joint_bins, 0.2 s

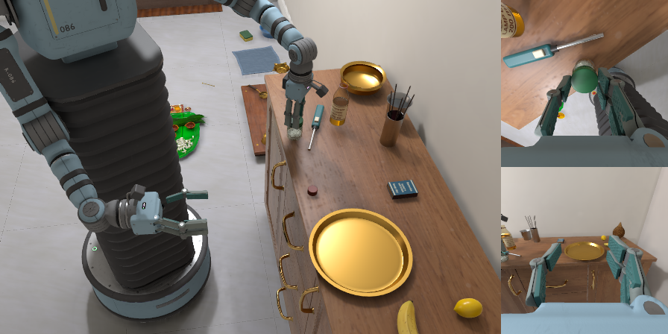R joints 25 -7 54 91 -58 76, 525 49 207, 48 88 0, 88 -48 0, 76. L joints -9 58 87 59 -80 -154, 274 493 87, 0 -1 -100, 48 -88 1, 43. Torso joints 465. Camera 1111 -182 1022, -58 35 -74, 52 85 0

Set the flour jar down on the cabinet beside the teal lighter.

128 128 128 128 128 128 162 130 124 124 124 128 125 72 128
